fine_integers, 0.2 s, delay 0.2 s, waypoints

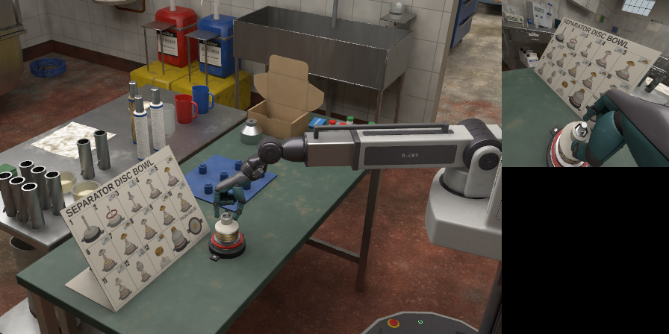R 681 345 118, -8 34 -94, 98 21 0, 19, tips 15 20 122, 15 75 123, 7 33 80, -9 30 75, -18 31 67. Base. Camera 96 1568 1077, 33 -80 -51, -92 -39 1
68129,34507,11770,-17905,-22159,-3154,1919,1495,1986,12223,1521,7462,12308,663,3348,8007,-861,2983,7473,-1808,3147,6657,0,0,0

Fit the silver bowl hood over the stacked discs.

68113,34529,15927,-17930,-22124,-3174,1982,1481,1965,12223,1510,7353,12308,663,3480,8407,-880,3112,7711,-1822,3279,6955,-5,-35,-3
